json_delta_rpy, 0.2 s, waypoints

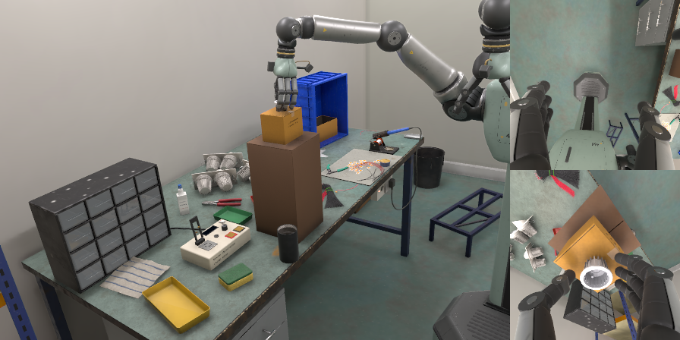R 535 -663 485, 15 -8 -99, 51 86 0, 60, tips 0 -39 145, 23 38 147, 0 38 147, -23 38 147. L 485 -30 516, 0 0 -100, 0 -100 0, 126, tips 0 76 145, 23 -74 147, 0 -74 147, -23 -74 147. Camera 1613 308 870, -63 -67 -40, -69 71 -10

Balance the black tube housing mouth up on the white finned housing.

{"right": {"position": {"x": 3.4, "y": 16.9, "z": 32.5}, "rotation": {"roll": -0.1, "pitch": -0.1, "yaw": 0.5}, "grip": 0.64, "thumb": {"thumb_x": 0.0, "thumb_y": -10.5, "thumb_z": 0.0}, "index": {"index_x": 0.0, "index_y": 10.6, "index_z": 0.0}, "middle": {"middle_x": 0.0, "middle_y": 10.3, "middle_z": 0.0}, "ring": {"ring_x": 0.0, "ring_y": 10.5, "ring_z": 0.0}}, "left": {"position": {"x": -0.3, "y": 0.0, "z": 0.1}, "rotation": {"roll": -0.1, "pitch": -0.1, "yaw": 0.0}}}
